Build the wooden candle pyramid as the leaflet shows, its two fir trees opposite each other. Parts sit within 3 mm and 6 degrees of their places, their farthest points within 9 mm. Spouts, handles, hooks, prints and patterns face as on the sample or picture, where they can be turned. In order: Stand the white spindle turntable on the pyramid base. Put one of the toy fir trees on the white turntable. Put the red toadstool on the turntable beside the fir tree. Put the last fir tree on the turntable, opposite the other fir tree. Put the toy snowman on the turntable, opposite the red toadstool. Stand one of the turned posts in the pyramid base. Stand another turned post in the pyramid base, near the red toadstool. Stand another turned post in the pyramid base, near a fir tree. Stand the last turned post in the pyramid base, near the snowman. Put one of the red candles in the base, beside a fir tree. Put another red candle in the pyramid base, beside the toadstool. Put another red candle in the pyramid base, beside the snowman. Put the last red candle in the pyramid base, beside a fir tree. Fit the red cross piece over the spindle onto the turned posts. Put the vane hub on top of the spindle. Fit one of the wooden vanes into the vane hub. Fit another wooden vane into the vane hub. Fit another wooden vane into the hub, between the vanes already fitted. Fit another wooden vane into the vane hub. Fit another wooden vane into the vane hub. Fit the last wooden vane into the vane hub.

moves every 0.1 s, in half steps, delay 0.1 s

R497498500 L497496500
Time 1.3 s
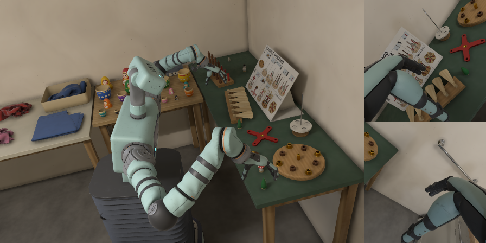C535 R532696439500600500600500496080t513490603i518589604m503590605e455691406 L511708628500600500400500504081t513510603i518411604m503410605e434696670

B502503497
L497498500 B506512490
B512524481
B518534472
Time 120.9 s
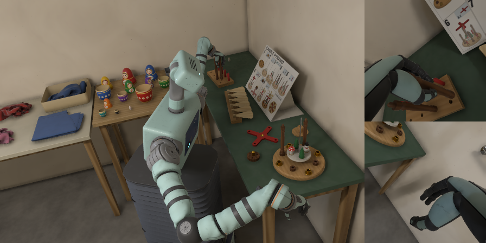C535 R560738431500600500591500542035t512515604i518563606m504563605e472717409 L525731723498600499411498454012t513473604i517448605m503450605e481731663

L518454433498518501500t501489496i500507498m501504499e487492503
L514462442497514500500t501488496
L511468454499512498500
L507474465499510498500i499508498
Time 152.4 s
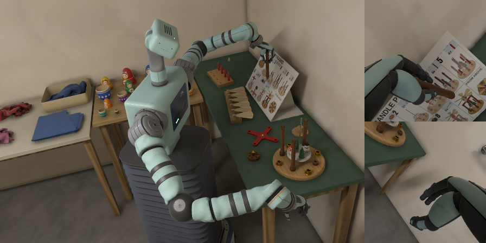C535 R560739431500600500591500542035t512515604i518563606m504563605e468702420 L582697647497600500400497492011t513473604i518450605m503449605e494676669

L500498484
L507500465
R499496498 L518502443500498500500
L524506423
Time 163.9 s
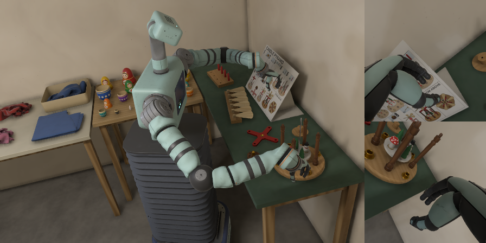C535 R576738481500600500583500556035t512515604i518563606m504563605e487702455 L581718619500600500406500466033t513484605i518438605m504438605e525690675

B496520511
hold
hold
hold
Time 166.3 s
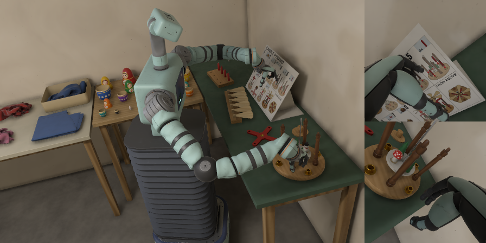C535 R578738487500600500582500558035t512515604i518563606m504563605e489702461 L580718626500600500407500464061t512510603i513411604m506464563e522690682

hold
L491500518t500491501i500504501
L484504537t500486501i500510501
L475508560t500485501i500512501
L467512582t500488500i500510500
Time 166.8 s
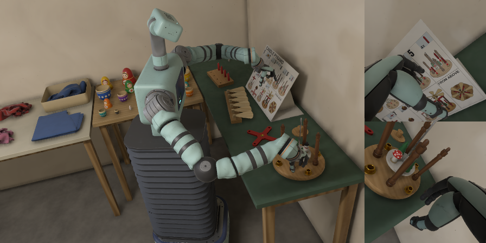C535 R578738487500600500582500558035t512515604i518563606m504563605e489702461 L579719629500600500407500464051t513503604i513416605m506464563e519690685

L463514596t500488500i500510500
L459514601500502500500t500487500i500511500
L458514603t500495500i500511500e405460558
L458512603502502499500t500498500i500509500
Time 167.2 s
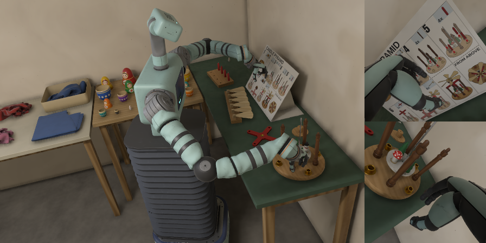C535 R578738488500600500582500558035t512515604i518563606m504563605e489701461 L570723652501600500406500465026t513486605i513432606m506464563e496682703

L458512603t500498500
Re504500502 L457514598502502499500e414424528
Re503500500 L457514595500502500500t500499500e410478520
L457514598500502500500t500496499i500505499m500500499e403532515
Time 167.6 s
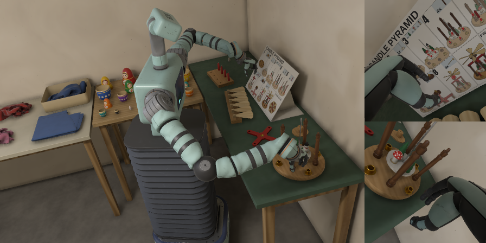C535 R578738488500600500582500558035t512515604i518563606m504563605e489701461 L562726674502600501406502467020t513484605i513439606m506464563e476669710

L456514604t500498500i500500499
L455514605502500499500i500499500
L456516604
L457516601502502499500
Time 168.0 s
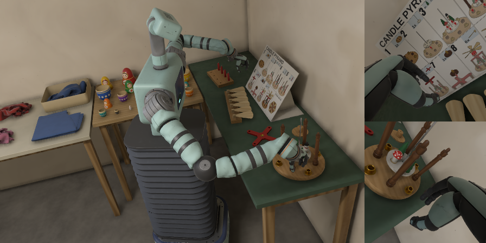C535 R578738488500600500582500558035t512515604i518563606m504563605e489701461 L553729697503600500405502468018t513482605i513440605m506464562e456678710

L458516600
L458518600
L460520599502502499500
L461520600503502497500
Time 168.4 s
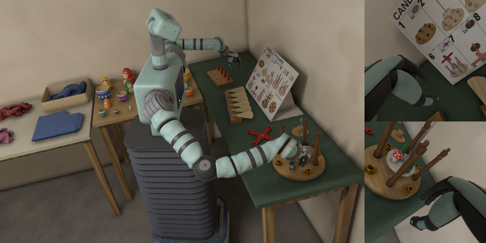C535 R578738488500600500582500558035t512515604i518563606m504563605e489701461 L544733719503600500405503469018t513482605i513439605m506464562e446681708

L460522599
L461524597502502499500
L465528589
L469530575503502500500
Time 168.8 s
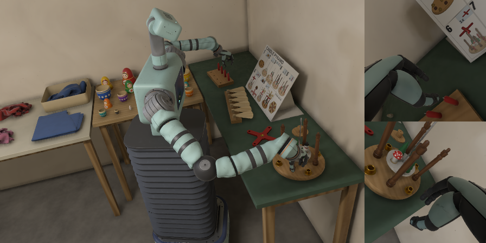C535 R578738488500600500582500558035t512515604i518563606m504563605e489701461 L536738738505600500405504471018t513482605i513439605m506464562e444684707

L478528552
L487524531
L493512514
L497500503502500499500
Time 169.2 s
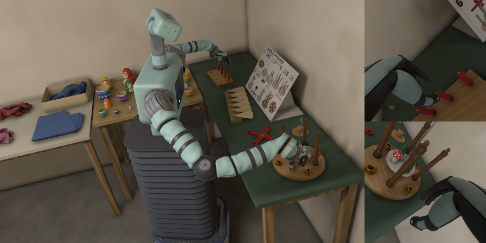C535 R578738488500600500582500558035t512515604i518563606m504563605e489701461 L532746751504600501404505471018t513482605i513439605m506464562e447691706

hold
hold
hold
hold
L497494497
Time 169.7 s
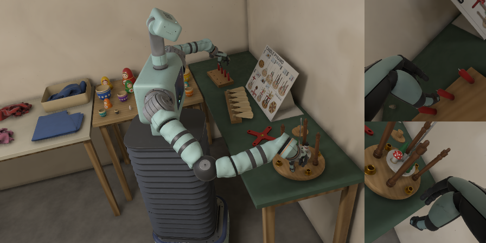C535 R578738488500600500582500558035t512515604i518563606m504563605e489701461 L532746752505600501404505472018t513482605i513439605m506464562e447691706

hold
hold
L499496498
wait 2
L500508500
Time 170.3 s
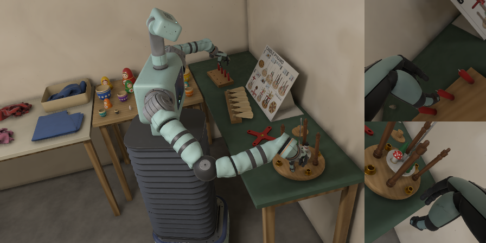C535 R578738488500600500582500558035t512515604i518563606m504563605e489701461 L532746751505600501404505472018t513482605i513439605m506464562e447691706

L500522503
L500534503
L499540498t500497500i500503500
L497536497t500495500i500506500
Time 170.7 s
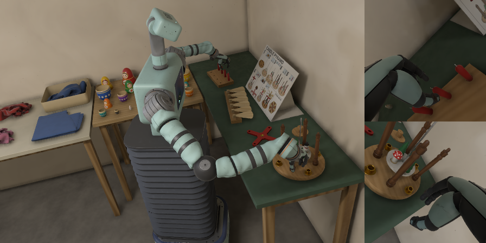C535 R578738488500600500582500558035t512515604i518563606m504563605e489701461 L532753752505600501404505472018t513482605i513439606m506464562e449695705

L499526498t500495500
L497512500t500495500i500506500
Lt500496500i500506500
Lt500496500i501506500
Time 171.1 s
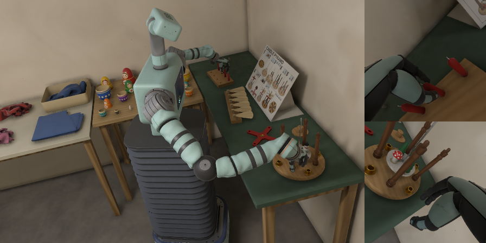C535 R578738488500600500582500558035t512515604i518563606m504563605e489701461 L532757752505600501404505472009t513476605i513446606m506464562e450698704

Lt500495500i501506500
Lt500495500i501506500
Lt500498499i500503499
Lt500494498i501507497m500500499
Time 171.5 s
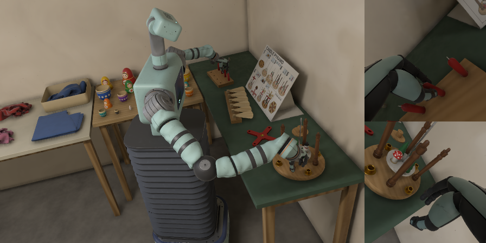C535 R578738488500600500582500558035t512515604i518563606m504563605e489701461 L532757752505600501404505472004t513473605i513450606m506464562e450698704

L497496500t501490496i502510495m500500497
L497488500t501488496i502511496
L499480498m500500497
L497472497m500500497
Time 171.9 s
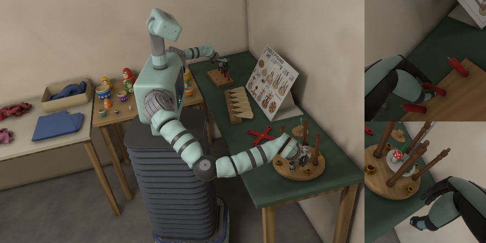C535 R578738488500600500582500558035t512515604i518563606m504563605e489701461 L532756752505600501404505472003t513473604i514451605m506464559e450697704

L500466497
L515464490m500500497
L533466478
L548468458
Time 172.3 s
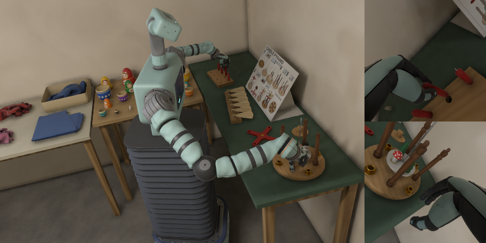C535 R578738488500600500582500558035t512515604i518563606m504563605e489701461 L536749750505600501404505472003t513472604i514451605m506463556e450692706

L557466437500504500500m500500498
L555468423500508500500
L551470414499514498500
L544474406499518498500m500499499
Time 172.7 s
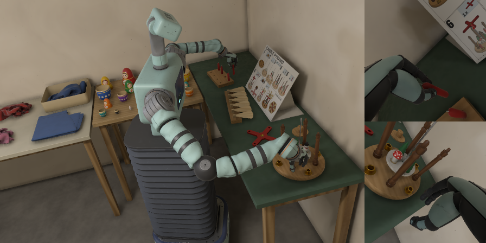C535 R578738488500600500582500558035t512515604i518563606m504563605e489701461 L547743737505600502403505476003t513472604i514451605m506463554e453688708

L539476403500518500500
L535478401500518500500e521496503
L532480401497518500500
L529482400497516500500
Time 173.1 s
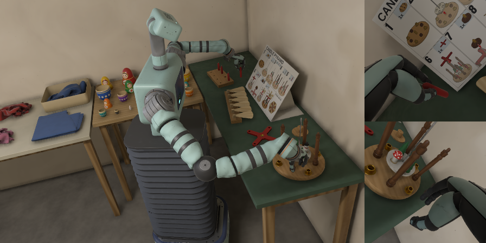C535 R578738488500600500582500558035t512515604i518563606m504563605e489702461 L557739713505600501401505490003t513472604i514451605m506462553e459686709

L527482397499514498500
L524484397499514498500
L521484397498514501500
L520486395498514501500
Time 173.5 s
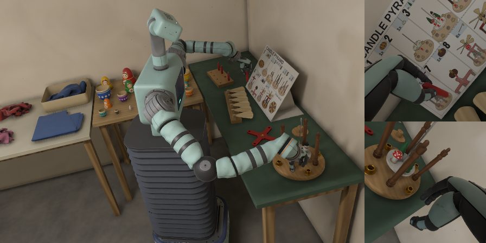C535 R578738488500600500582500558035t512515604i518563606m504563605e489701461 L563736690505600500400505501003t513472604i514451605m506462553e467684709

L519488398499514498500t502490497m500500499e546514493
L519488398499514498500e551522489
L517488395500512500500e558524485
L514490395498512501500
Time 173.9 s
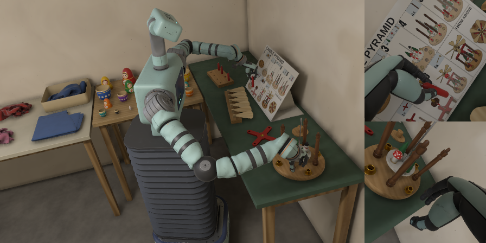C535 R578738488500600500582500558035t512515604i518563606m504563605e489701461 L567734670505600500401505509003t513472604i514451605m506462553e474686708

L515490396497514500500
L515492396499514498500
L514492395499512498500
L514494395497512500500
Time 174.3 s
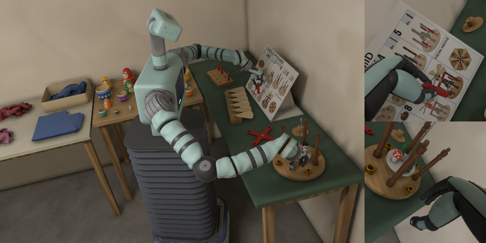C535 R578738488500600500582500558035t512515604i518563606m504563605e489701461 L571733644505600499402505520003t513473604i514451605m506462552e492695701

L514494395500512500500
L512494396500512500500
L512496396497512500500e564540434
L512498396497514500500e561538429
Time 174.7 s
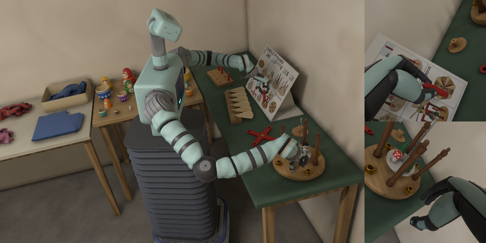C535 R578738487500600500582500558035t512515604i518563606m504563605e489701461 L574733624505600499404505527003t513473604i514451605m506462552e504701692

L514498398500514500500e560530425
L512500396500514500500
L512502396499512498500
L514504398499512498500
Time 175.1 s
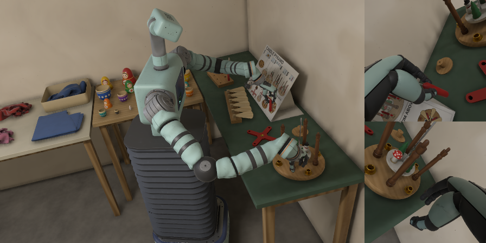C535 R578738487500600500582500558035t512515604i518563606m504563605e489701461 L578734598504600498408504538003t513473604i514451605m506462552e520709671

L514506398499514498500
L515510399499516498500
L518512399497516500500
L518518402497516500500
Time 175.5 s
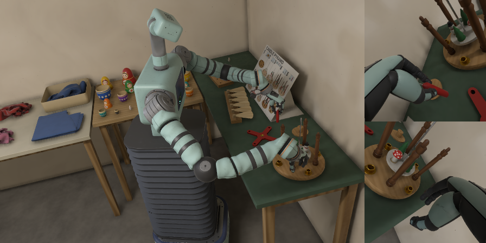C535 R578738487500600500582500558035t512515604i518563606m504563605e489701461 L582736578504600498412504547003t513473604i514451605m506462552e526711657

L517524405499516498500
L519530414499512498500
L520536427499506498500
L516534450499504498500
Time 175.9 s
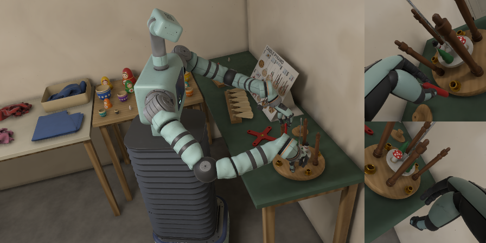C535 R578738487500600500582500558035t512515604i518563606m504563605e489701461 L586742557503600498417504556003t513473604i514451605m506462552e531710639

L510524474
L504512492
hold
hold
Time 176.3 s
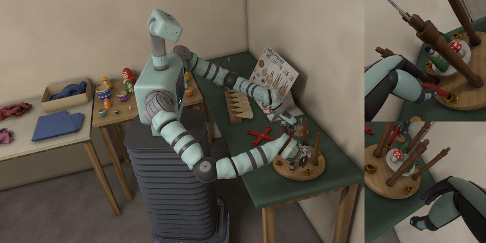C535 R578738487500600500582500558035t512515604i518563606m504563605e489701461 L588747551504600497418505557003t513473604i514451605m506462552e531710631

hold
L500498503
hold
L498500504
L497504505500500497500
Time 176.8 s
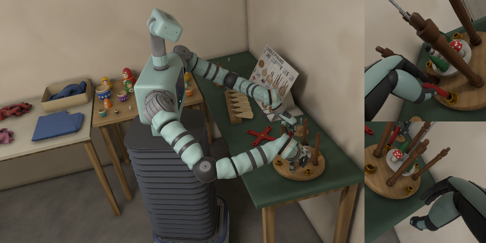C535 R578738487500600501582500558035t512515604i518563606m504563605e489701461 L588747551504600497418505557003t513473604i514451605m506462552e531710631

L498506504502500496500t503489497
L497504503
L497506503
L498510501
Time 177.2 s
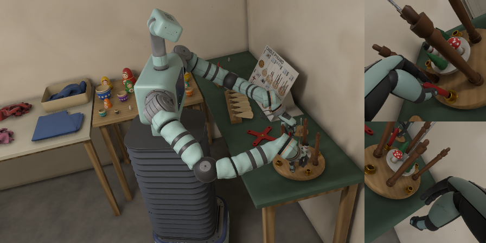C535 R578738487500600500582500558035t512515604i518563606m504563605e489701461 L588749552506600498418506557003t515472604i514451605m506462552e530711631

L500508503
hold
Lt500490497
hold
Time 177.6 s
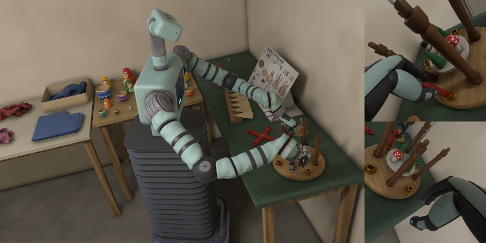C535 R578738487500600500582500558035t512515604i518563606m504563605e489701461 L588750552506600498418506557003t515472604i514451605m506462552e530712631

hold
L498502501t500484494i502516493m500500501
L498506501t501485495i502515494
Lt500495499i501505499m499500500
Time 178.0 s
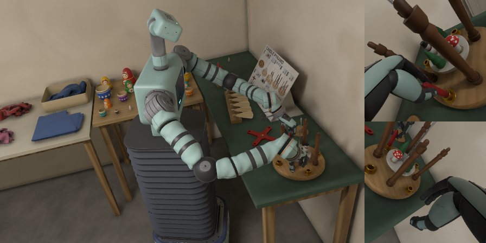C535 R578738487500600500582500558035t512515604i518563606m504563605e489701461 L588751551506600498418506557002t514472604i513452605m506463553e530712631

L498502504t501501500i501499500m500500499
Lt501502500i501498500
Lt500502500i500498500
Lt500503500i500498500
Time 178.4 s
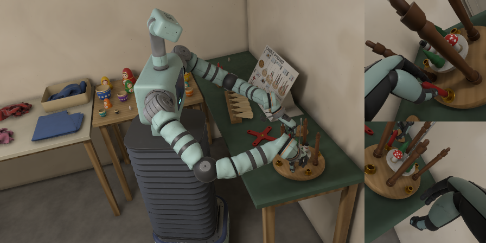C535 R578738487500600501582500558035t512515604i518563606m504563605e489701461 L588752552506600498418506557006t515474604i514449606m506463552e530712631

Lt500503500i500497500
Lt500503500i500498500
Lt499501500i499497500m500501505
Lt498500500m500500506
Lm499500506
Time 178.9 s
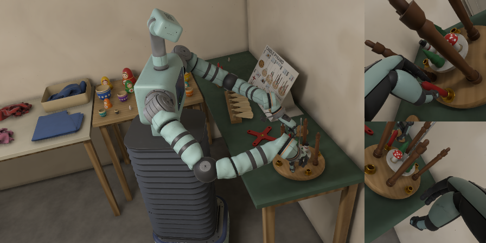C535 R578738487500600500582500558035t512515604i518563606m504563605e489701461 L588752552506600498418506557010t514477604i513445606m506463556e530712631

L498488501m499500504
L498478501t499497500i500503500m500500505
L500470503t499495500i500506500m500500504
L500466503t500495500
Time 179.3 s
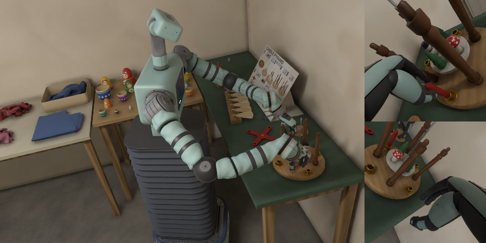C535 R578738487500600500582500558035t512515604i518563606m504563605e489701461 L588749552506600498418506557009t513476604i513446606m505463561e530711631

L498468504t500495500i500506500
L497476503t500496500i501506500
L498486501t500496500i501506500
L498494501t500496500i501506499
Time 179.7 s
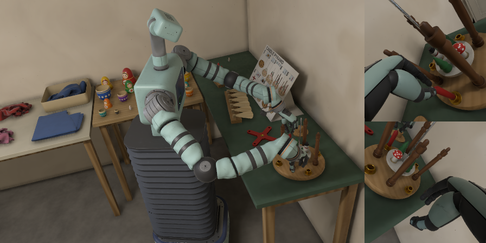C535 R578738487500600500582500558035t512515604i518563606m504563605e489701461 L588744552506600498418506557000t513470605i513453606m505463562e531710631

L498502501t500495500
L497510503t500495500
L497516503t500498499i500502499
L497520503t501496498i501505498m500500498
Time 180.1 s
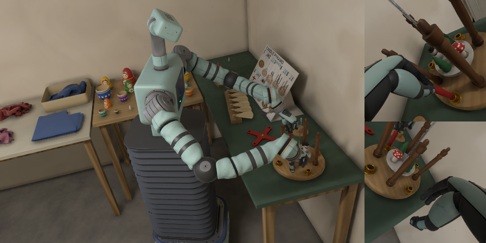C535 R578738487500600500582500558035t512515604i518563606m504563605e489701461 L588745552506600498418506557000t513466605i514457605m505463562e531710631

L498524504t501494497i502508497
L500524503i501507498m500500497
L500520503
L498518504
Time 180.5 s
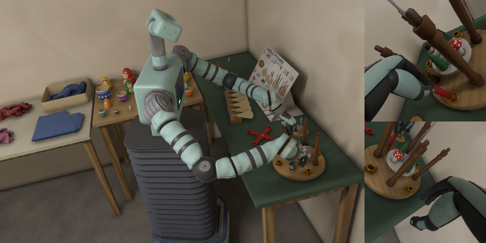C535 R578738487500600500582500558035t512515604i518563606m504563605e489701461 L588748552506600498418506557000t512466604i514458605m505463560e530711631

L499520506
hold
hold
L501508504
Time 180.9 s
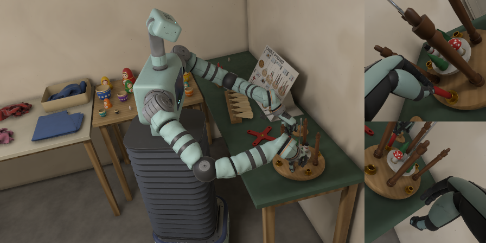C535 R578738487500600500582500558035t512515604i518563606m504563605e489702461 L588748552506600498418507557000t511467604i514459605m505463559e530711631

L500496503t502495499i501505499
L500484503t500498500i500501500
L498474507500498500500t500501500i500498501
L493472526500494500500t500506500i498490501m500500501
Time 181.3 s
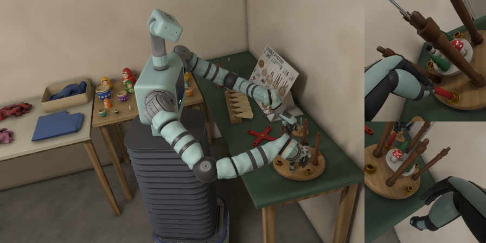C535 R578739487499600500582500558035t512515604i518563606m504563605e489702461 L589746552505600498418506557000t511467604i515460605m505463559e531711631

L487476550500490500500t501511500i498486501m500500502e499500543
L484480578500484500500t501516500i498483500m500500503
L482484598500478500500t501512500i499487500m500500502
L480486608500474500500t501506500
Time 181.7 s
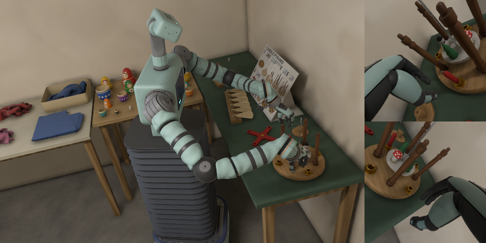C535 R578738487500600500582500558035t512515604i518563606m504563605e489701461 L586741567506600499412506546016t512481604i513443605m505463562e529712644

L479486609500474500500t500501500
L476488609501478502500
L474488607500480503500t500499500
L476488609501478502500
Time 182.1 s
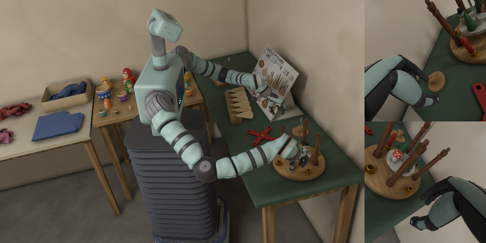C535 R578738487500600501582500558035t512515604i518563606m504563605e489701461 L582739588506600499406506532019t512483604i513440606m505463562e523714658

L474490610501478502500
L473490608500480500500
L472490607500482500500
L470490608501482502500
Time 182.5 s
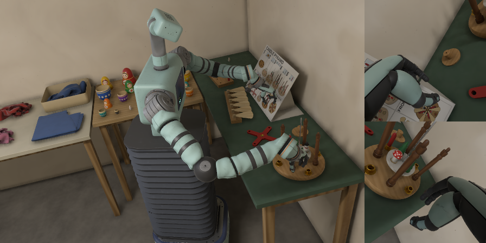C535 R578738487500600500582500558035t512515604i518563606m504563605e489701461 L575737614506600500401506516018t513482604i513440606m505463562e510712679

L470490608501482502500
L470490608501482502500
L469492606501482502500
L469492606500482500500
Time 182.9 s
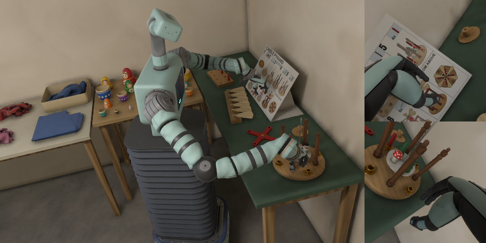C535 R578738487500600500582500558035t512515604i518563606m504563605e489701461 L569735638506600501400506502018t513482604i513440606m505463562e496704695

L468492605500482500500
L466492603500482500500
L466492606501482502500
L465492605501482502500
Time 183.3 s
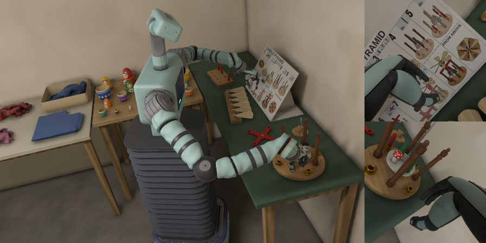C535 R578738488500600500582500558035t512515604i518563606m504563605e489701461 L562734661505600501401505489018t513482604i513440606m505463562e478692706

L466494603502482499500
L466496603502482499500
L465496605501482502500
L465496605501482502500
